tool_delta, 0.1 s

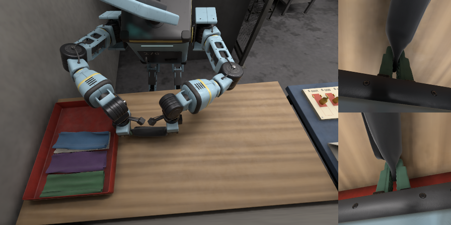R -217 703 309, 0 100 0, 8 0 -100, 8. L -14 704 319, -1 100 0, -8 0 100, 8. Base. Camera 1597, -3 86 51, 100 4 0

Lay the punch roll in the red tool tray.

R500500498500500500499 L500500496500500500499 B500500500
